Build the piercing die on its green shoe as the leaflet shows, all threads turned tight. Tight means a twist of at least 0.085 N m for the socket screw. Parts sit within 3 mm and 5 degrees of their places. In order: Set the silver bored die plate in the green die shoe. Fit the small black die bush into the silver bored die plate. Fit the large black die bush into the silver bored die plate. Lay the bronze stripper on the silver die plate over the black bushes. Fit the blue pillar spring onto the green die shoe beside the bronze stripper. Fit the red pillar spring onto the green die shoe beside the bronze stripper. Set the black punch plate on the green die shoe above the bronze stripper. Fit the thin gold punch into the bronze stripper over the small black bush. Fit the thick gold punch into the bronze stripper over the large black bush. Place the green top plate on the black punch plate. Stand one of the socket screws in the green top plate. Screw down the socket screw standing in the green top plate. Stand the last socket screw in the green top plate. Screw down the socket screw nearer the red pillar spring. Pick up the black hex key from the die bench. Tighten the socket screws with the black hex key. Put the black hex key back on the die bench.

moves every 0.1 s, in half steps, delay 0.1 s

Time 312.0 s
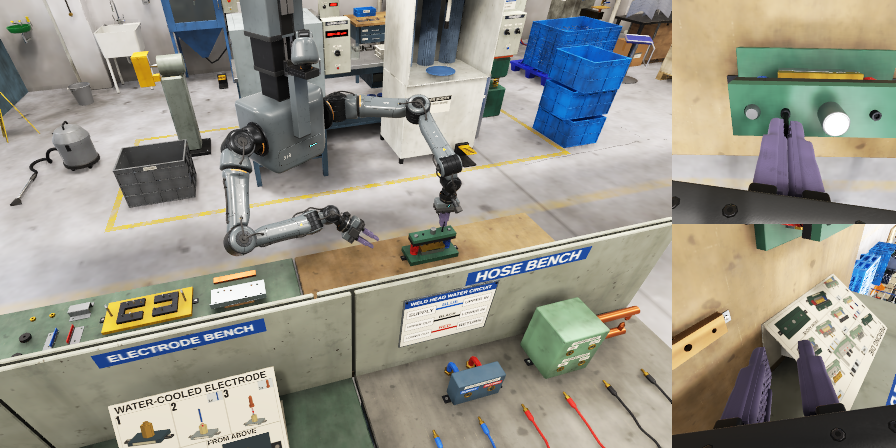C539 R537764540582556487557424532027e417723498 L613774580499600500400499498004e583667636

hold
L500502498500500500500
hold
hold
L502502498498516500500
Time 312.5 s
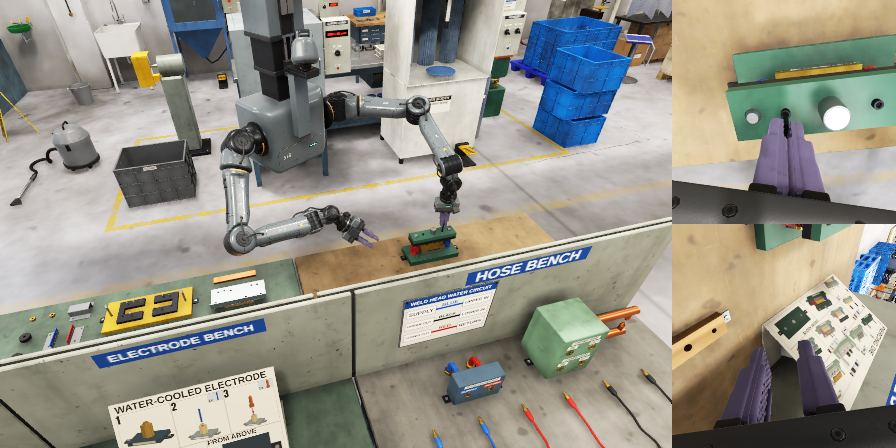C539 R537764540582556487557424532027e417723498 L613774580500600500400500504004e583667637

L502502498498532500500
L502502498500538500500
L502502496500534500500e502508496
L502500498500520500500
hold
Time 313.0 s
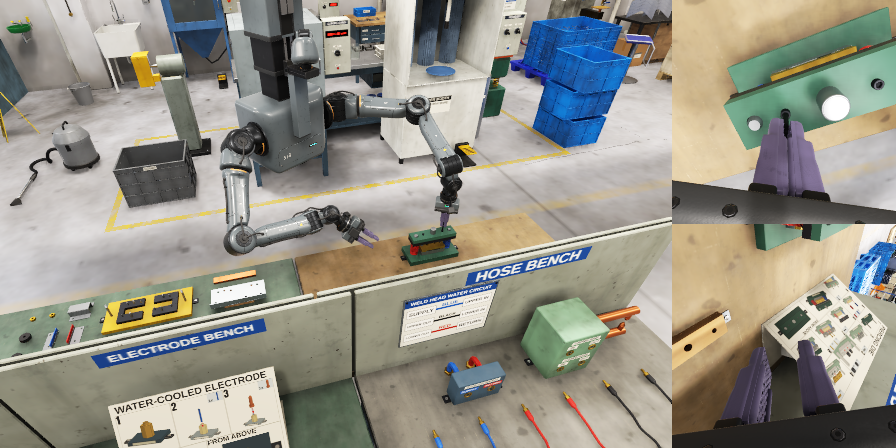C539 R536764540582556487557424532027e417723498 L613775580499600500405500530004e583668637

L500500498
hold
hold
L500500498498494500500
L500500498498486500500
L500500498500480500500
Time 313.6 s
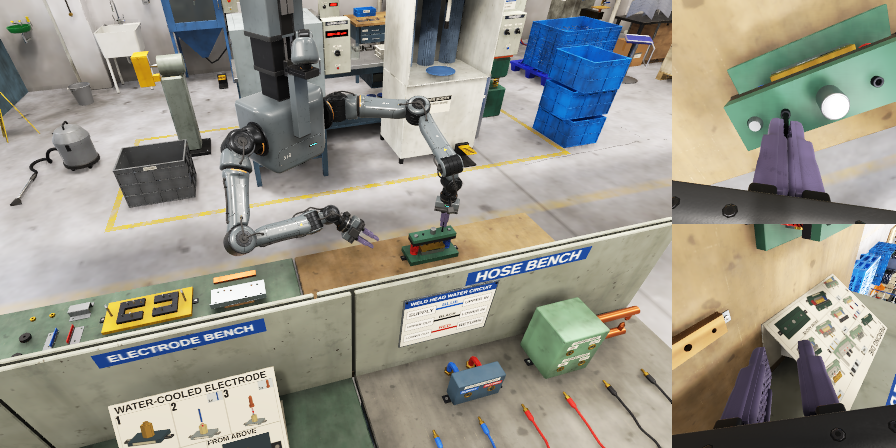C539 R536764540582556487557424532027e417723498 L613775580500600500403500526004e583668637

L498496498500480500500
L500486498500488500500
L498472498498492500500
L490458499500480500500
L480450498500466500500
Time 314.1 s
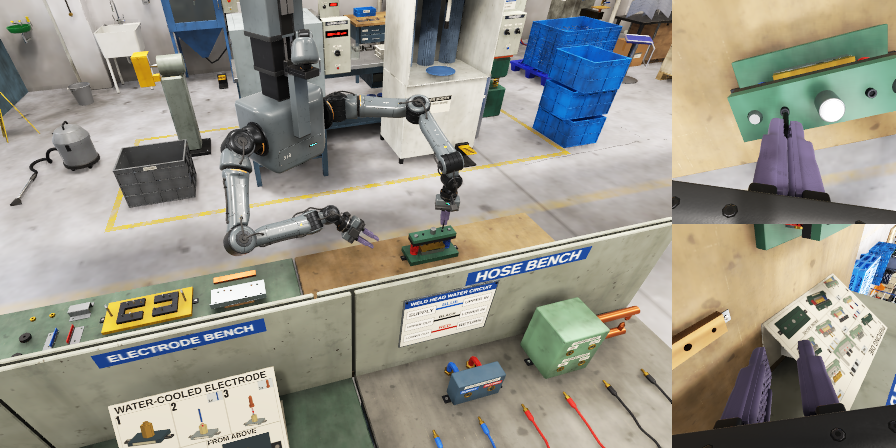C539 R537764540582556487557424532027e416723498 L612769579500600499401500510004e584666639

L457456489500458500500
L437470484502452500500
L428488481502452500500
L428504481500454500500
L441518487500458502500
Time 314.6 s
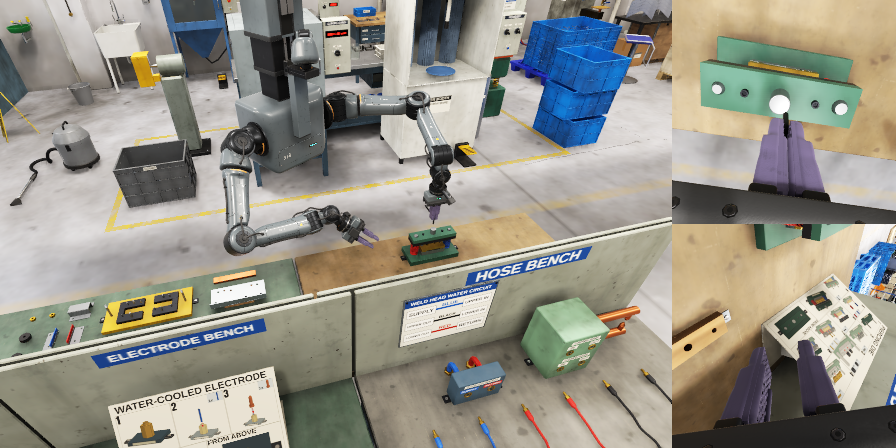C539 R537764540582556487557424532027e416723498 L596762575501600500405501468004e584665642

L457528491500466502500
L477528493500480500500
L492524497500492500500
hold
L500504500
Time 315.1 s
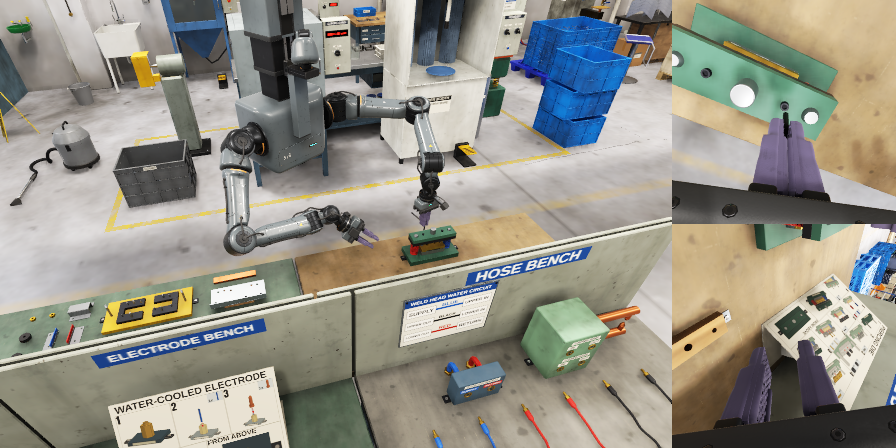C539 R537764540582556487557424532027e417723498 L590769574500600500412500452004e584669640

L500500500
hold
L500502500
L502508498500502500500
L502516498500504498500
L500518498500506498500
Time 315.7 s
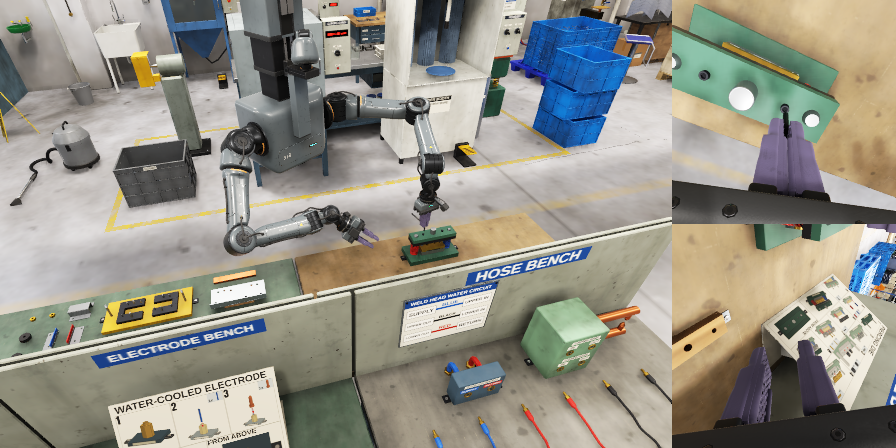C539 R537764540582556487557424532027e417723498 L591770573501600500412500453004e584670640

L500518500
L500512502
L500508502
L500504502
L498504502502502500500
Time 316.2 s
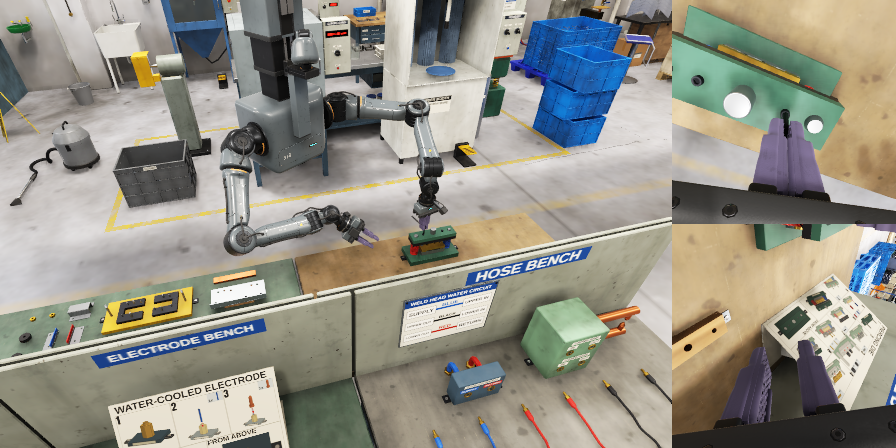C539 R537764540582556487557424532027e417723498 L590773574501600500411501455004e584672639

L498504502
L500504500
L502504500
L500504498
hold
hold
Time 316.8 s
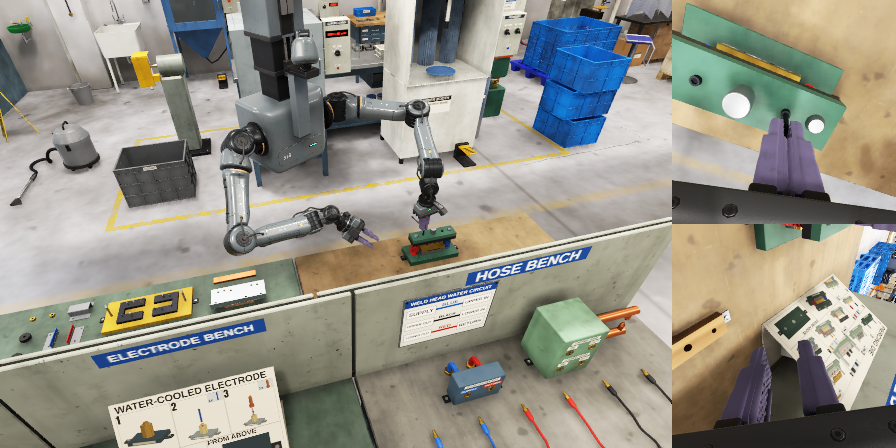C539 R537764540582556487557424532027e417723498 L590774574501600501410501456004e583672638

L500504498498514500500
L502504498498528500500
L502504498498534500500
L502504498500534498500
L502504498500534498500
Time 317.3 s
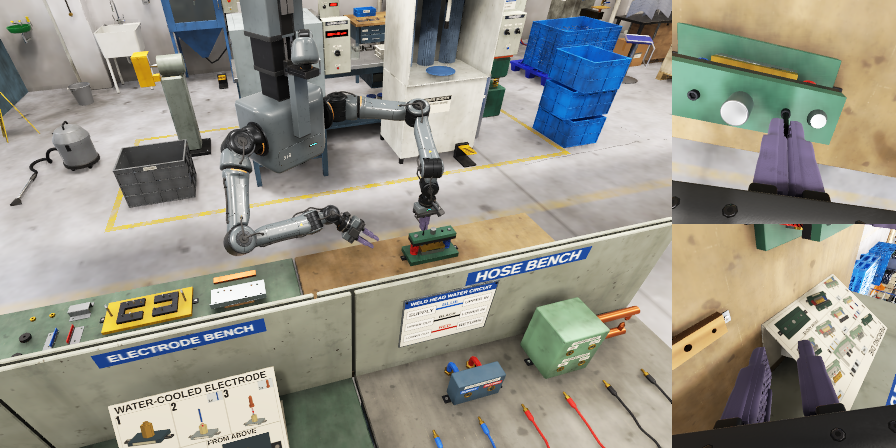C539 R537764540582556487557424532027e417723498 L591774574501600501403501477004e584671638

L502504498498532500500e503490494
L502504498498520500500
hold
hold
hold
L500504496498518500500
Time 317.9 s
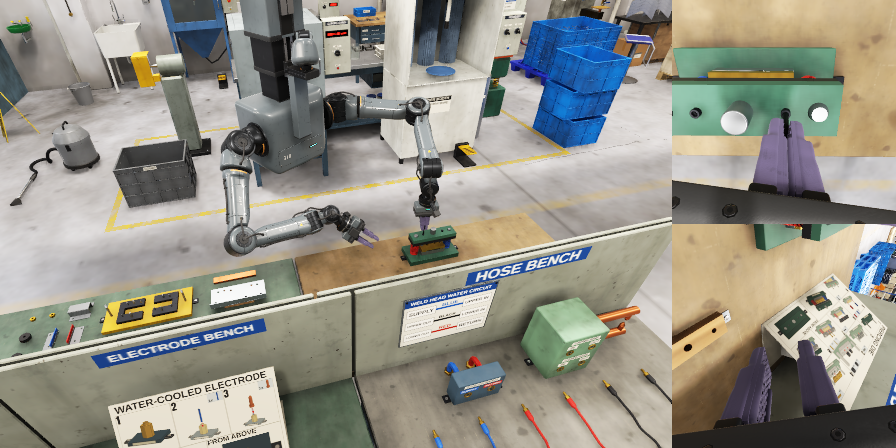C539 R537764540582556487557424532027e417723498 L591774574501600500400501492004e584669638

L502504496498534500500
L502504496500538500500
L502504496500534500500
L500504498498522500500
L500504498
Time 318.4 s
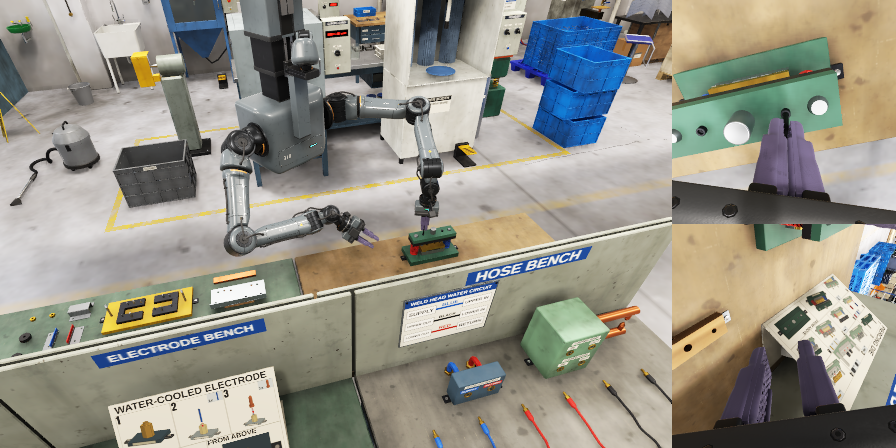C539 R537764540582556487557424532027e416723498 L591774574501600500402501520004e584668637

hold
hold
L500504496500516500500
L500504496500532500500
L500504496498538500500
